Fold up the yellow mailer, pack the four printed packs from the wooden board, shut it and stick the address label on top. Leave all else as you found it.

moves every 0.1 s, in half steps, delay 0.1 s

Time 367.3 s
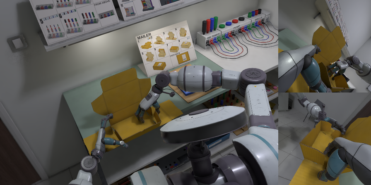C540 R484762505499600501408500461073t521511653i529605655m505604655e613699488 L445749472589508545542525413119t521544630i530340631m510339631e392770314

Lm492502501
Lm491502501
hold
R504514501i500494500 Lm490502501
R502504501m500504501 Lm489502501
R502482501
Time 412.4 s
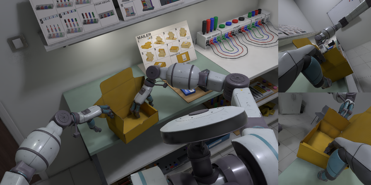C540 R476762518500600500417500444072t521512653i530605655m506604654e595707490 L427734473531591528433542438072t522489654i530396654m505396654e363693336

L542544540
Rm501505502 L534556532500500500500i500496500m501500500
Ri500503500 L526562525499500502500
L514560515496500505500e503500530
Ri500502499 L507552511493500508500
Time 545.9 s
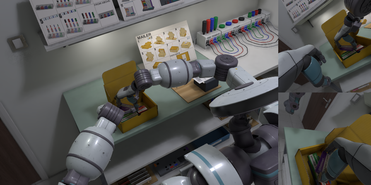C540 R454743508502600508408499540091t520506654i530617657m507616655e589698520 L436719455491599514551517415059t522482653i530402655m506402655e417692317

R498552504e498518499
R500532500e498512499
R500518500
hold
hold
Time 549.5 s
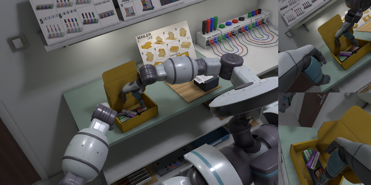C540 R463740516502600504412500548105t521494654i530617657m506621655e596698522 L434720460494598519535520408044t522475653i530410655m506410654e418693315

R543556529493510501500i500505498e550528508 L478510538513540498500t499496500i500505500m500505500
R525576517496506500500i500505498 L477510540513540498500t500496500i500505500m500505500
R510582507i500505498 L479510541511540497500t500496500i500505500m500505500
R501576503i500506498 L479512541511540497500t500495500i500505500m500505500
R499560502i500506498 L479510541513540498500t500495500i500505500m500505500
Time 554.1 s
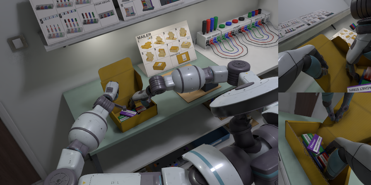C540 R472763521500600501416499554108t521494654i530622654m506622655e608711524 L437728521494581558490558419000t521450653i530435655m506438654e410695358

Li500502499
hold
Rm501503501
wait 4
Li499503499
hold
hold
Li500503499
Rm500502500
hold
hold
Rm500502501 L501502498i500502499
L506502489
L510502476496502498500
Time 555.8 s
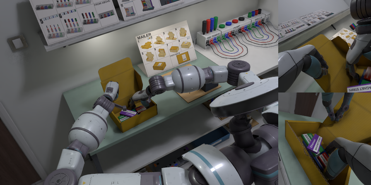C540 R471763521500600501416499554108t521494654i530622654m506622654e608711524 L437727521493581558490558419000t521450653i530435654m506437654e410695357

Rm500502502 L513502466494504499500
L513500453489506499500t500498499
R499514502 L513500441484506496500
R499508502m500502501 L512492430479504496500
R499496502 L516486422478500495500
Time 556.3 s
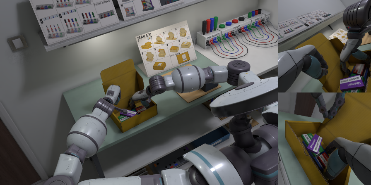C540 R471762521500600501416499554108t521494654i530622654m506622655e608711524 L441727509496585552488551415000t521450652i530435654m506437654e411692349

R499470502 L517476425478492495500t501498500
R498440504 L516466436478482495500
R499410502m500499499e489448503 L510458451480476496500
R500404500m500498499e494444503 L507454465482476495500
R499418502e495452502 L503462481487480495500
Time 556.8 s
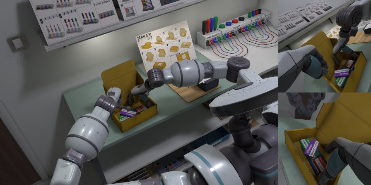C540 R471749521502600499416502554108t521494654i530622654m506623655e607705524 L444720492495593536500536407000t521450653i530435654m506437654e412688339

R499446502 L501474489490486497500i500503500
R499474502 L499488497494492499500
Lt501497499
hold
L500500500
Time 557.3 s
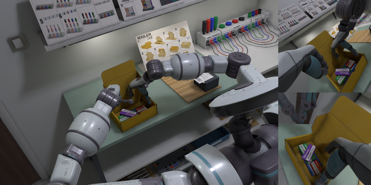C540 R471739521502600499416502554107t521494654i530622654m506622654e606698524 L444716490494595530509531405000t521450653i530435655m506437654e412686340

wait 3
L503500499
Lt501498500
hold
Lt501498499
hold
hold
R506498497500494500500t500502500i500496500m500497500 Lt501499500i500500499m500498500
R513494493500488500500t500506500i500492500m500493500 Lt501507501i500494500m500490501
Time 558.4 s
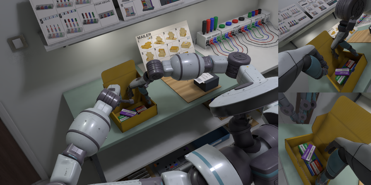C540 R471740521502600499416502554107t521494654i530622654m506622654e606698524 L444715489494595530509531405000t521450653i530436655m506437654e412686340

R526488489501478503500t500509500i500490500m500490500 Lt500516501i500484501m500484501
R534482486501470503500t500510499i500490500m500489500 L502498501t500518500i500482500m500481500
R540482485501464503500t500509499i500490500m500489500 L502488505500498500500i500485500
R540482485502462501500t500509500i500489500m500489500 L503476511498494499500
R535488489504460502500t500510500i500489500m500489500e542500502 L504456518496488498500e502470535
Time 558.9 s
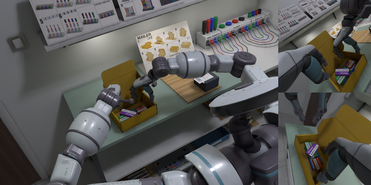C540 R478736518501600500407501536081t522507653i530607655m506608654e614699525 L444715490494595530510531405030t521468653i530418655m506417654e412685341

R529494497506462501500t500511500i500489500m500489500 L507440526493484496500e500460552
R522500500511462501500t500510500i500489500m500489500 L508418536491480495500e502448569
R520504506512462502500t500510500i500495500m500495500 L507408542491476495500e506444580
R517506507512462502500t500509500i500495500m500495500 L507406551490474497500e511438591
R518504509512462502500t500501500m500498500 L504414561490476497500e516436594
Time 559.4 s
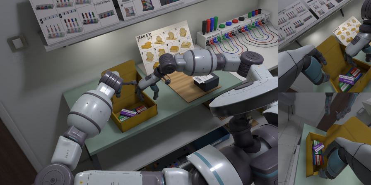C540 R484735517498600508400498502050t522521653i530591655m506592655e623700526 L446698497494597524525525406035t521470653i530414655m506415654e412675354

R517504507512462502500t500508499i500491499m500494499 L499426574492478498500e522436600
R516506508513462500500t500501500i500499500m500498500 L495440583492480498500e527442600
R516508508513464500500t500502500i500499500 L491450595494482499500e531452604
R516512508511466501500i500503500 L487462599494482499500e536458604
R514522507509470500500i500502500m500501500 L488474593496484500500e535468593
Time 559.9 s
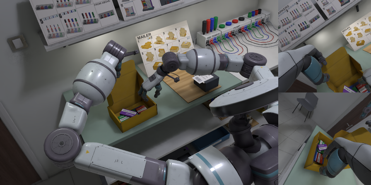C540 R488736520492598519405498469039t522528653i530586654m506587654e627702526 L445680515493599516543517411035t521470653i530414655m506415654e418661379

R511534506506478501500 L490486580497488501500e532478578
R506552501504488500500 L492500559500492500500e521492554
R503558499 L493510539500494500500
R499552497500498500500 L495516518
R498538499 L497518505
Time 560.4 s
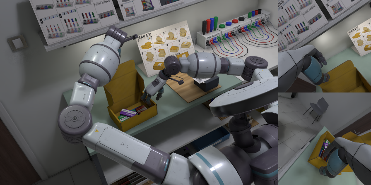C540 R491746521488597523411500454040t522528653i530588654m506588654e630708525 L443677533494599511551513415035t521470653i530414655m506415654e425656397

R500518500
L501504498
hold
hold
hold
